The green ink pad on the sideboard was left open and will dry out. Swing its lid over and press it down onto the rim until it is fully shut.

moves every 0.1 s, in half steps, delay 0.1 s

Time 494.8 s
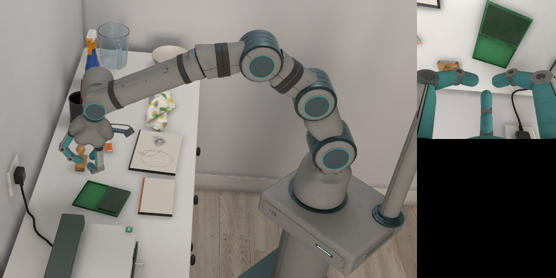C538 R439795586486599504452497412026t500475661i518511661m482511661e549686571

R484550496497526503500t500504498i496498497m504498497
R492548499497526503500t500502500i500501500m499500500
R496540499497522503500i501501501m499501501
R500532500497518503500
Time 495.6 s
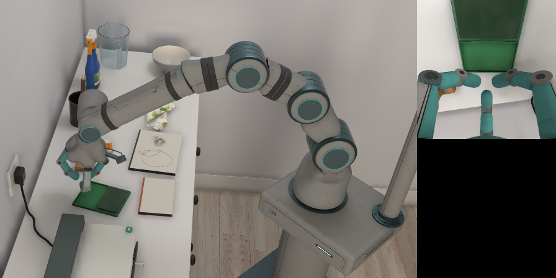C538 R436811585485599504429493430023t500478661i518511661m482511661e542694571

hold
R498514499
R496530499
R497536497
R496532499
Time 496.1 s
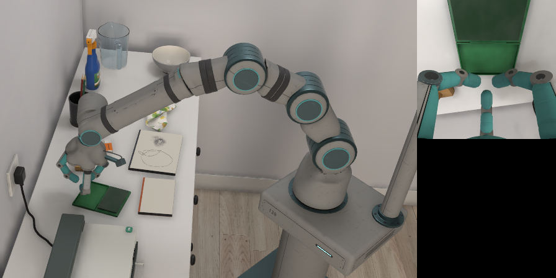C538 R436815585485599505429493430023t500478661i518511661m482511661e541696570

R500532500
R500528500
R500518500
R500512500
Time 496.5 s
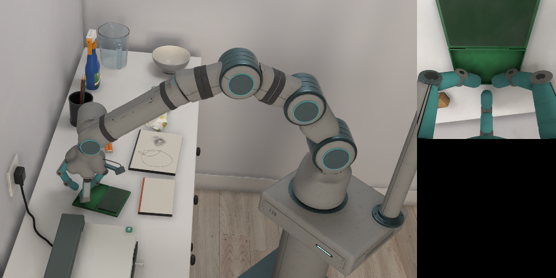C538 R435821585485599505429493430023t500478661i518511661m482511661e538699570

hold
hold
Rt500505500i496497500m504497500
hold
Rt500505500m505497500
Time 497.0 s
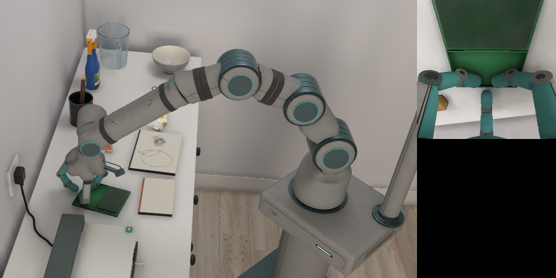C538 R435823585485599505429493430021t500480661i517510661m483510661e538700570

Rt500505500i496498500m505497499
Ri496498501m505497500
Rt500504501m505497500
Rt500505501i496498501m500501500
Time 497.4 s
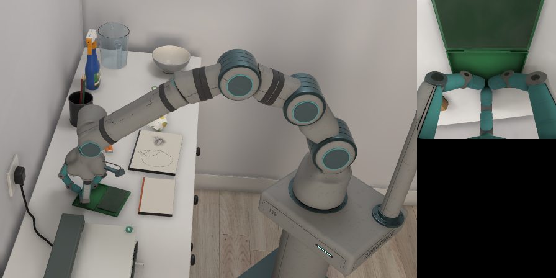C538 R435823585485599505429493430007t500487661i512507660m488507661e538700570

Rt500505500i500500501m499501499
Rt500506499i501500500
Rt500501498i498498498m505497498
Ri497497497m506496497
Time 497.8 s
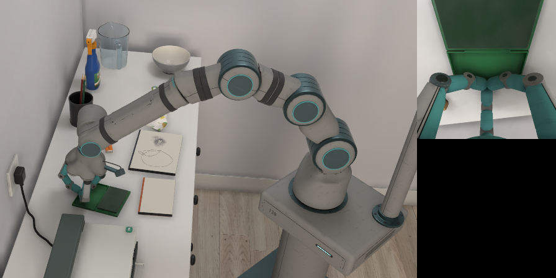C538 R435823585485599505429493430003t500491661i510506661m488507661e538700570

hold
hold
Rt500502498
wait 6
R503488499501500509500t500502499m504498498
R504474500503500519500i498500499
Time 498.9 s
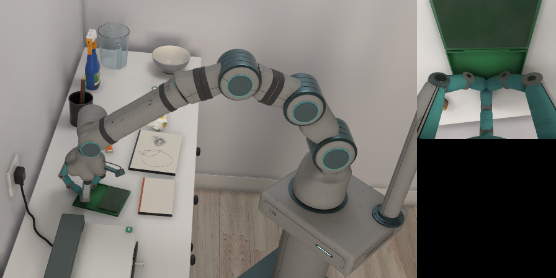C538 R435823585484599505429492430002t500490661i509504660m489506661e538700570

R505464498507500526500t500501499
R510462497510500530500
R514462497510500530500
R519466497510500530500i499500499
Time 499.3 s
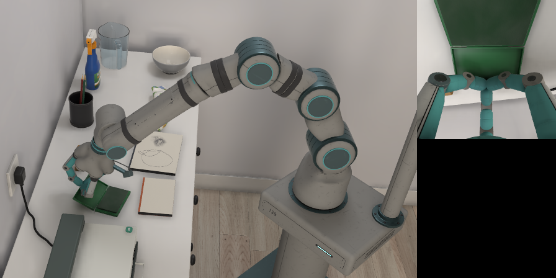C538 R436815585465593510432482429002t500490661i509504660m490506661e548690569

R519474497509500525500
R518482492505500519500
R516484493503500519500
R516486493503498519500e556510511
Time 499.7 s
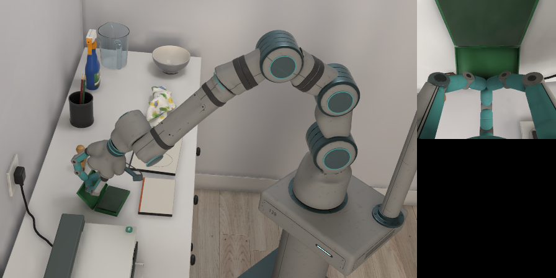C538 R440809584449585515436474428002t500489661i509504660m490506661e561685570

R517488494504498517500e556516511
R519492497505500515500e556526510
R517492496502500516500e559534508
R517492496502500516500e559536508
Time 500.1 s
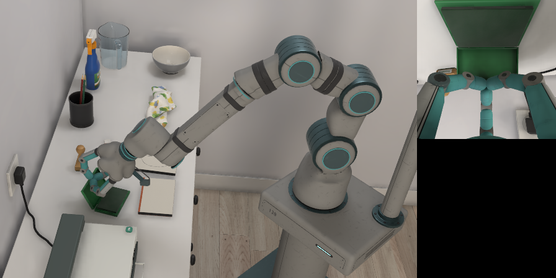C538 R443807583439577517439469427003t500489661i510504660m490506661e573688572

R517492496505500515500e558540506
R517494494504498517500e558542506
R517496494503498514500
R512498498501500507500
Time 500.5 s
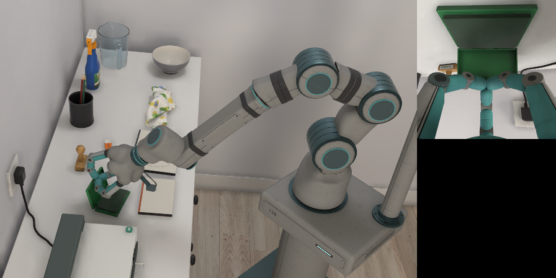C538 R447805582430569519444464426003t500489661i510504660m490506661e586697574

R503498499
hold
hold
R507496499m503499499
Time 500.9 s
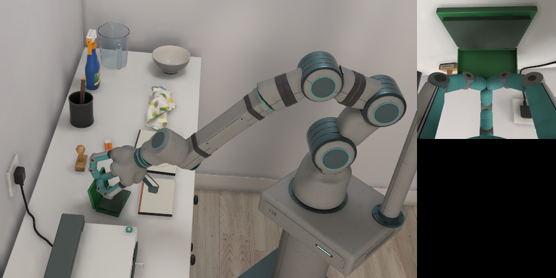C538 R448805581429567520444463426003t500489661i510504660m490506661e589699574

R517492496501500503500t500499499i500502499m500500499
R522494494t500495500i503503500m497502500e519492501
R520498493t500494499i505504500m495503500
R515502495t500495500i505504501
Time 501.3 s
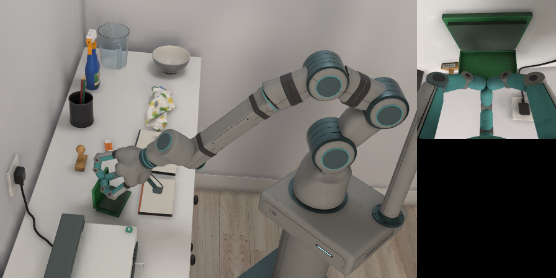C538 R451804580428566520445463425007t500486661i511506660m489507660e592698574

R510504497
R504504500
R502500501
hold
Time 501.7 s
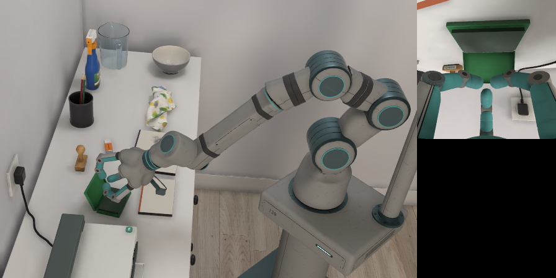C538 R453805580428567520445463425015t500483661i516509661m485509661e594698574

Ri499500500
hold
hold
R496500500498500495500t500496500i503501500m497502500
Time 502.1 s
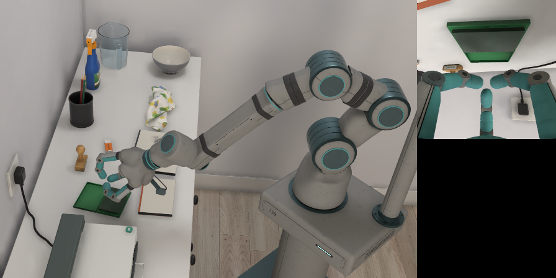C538 R453804580428567520445463425015t500483661i515509661m485509661e594698574

R491502501497498490500
R488504502496498488500
R488504504497500486500
R486506503498500484500
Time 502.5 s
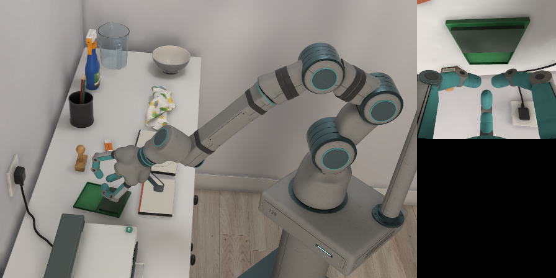C538 R452805580432571518443465426022t500479661i518510661m482510661e589693574

R486506503495500485500
R486504503497500486500
R488504504497500486500
R488504504496500488500
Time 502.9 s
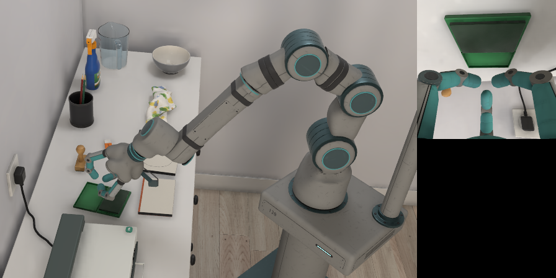C538 R449806581441580516440470426022t500479661i518510661m482511661e576684573

R486502503498500488500e457480489
R486502503499500487500e456482487
R486502503497500486500
R486504503497500486500
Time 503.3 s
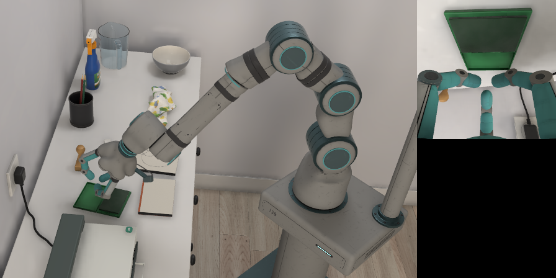C538 R446808581449585513437474427022t500479661i518510661m482511661e566679571

R486504503499500487500
R487504501497498486500
R481504503495498481500
R474510505494500472500
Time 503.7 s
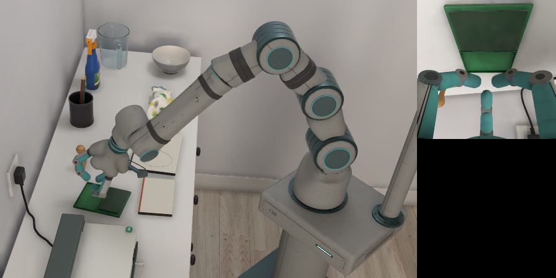C538 R444809582457590511436478427022t500479661i518510661m482511661e558678569

R471512503493498469500
R471510503492498471500
R477506504494498476500
R486504503496500483500
